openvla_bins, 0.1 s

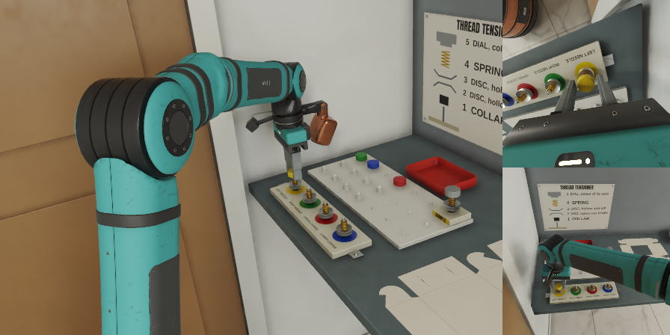R 104 8 1189, 14 89 43, -25 -39 89, 38. Camera 600, -14 -89 -43

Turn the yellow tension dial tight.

128 128 128 124 106 117 88
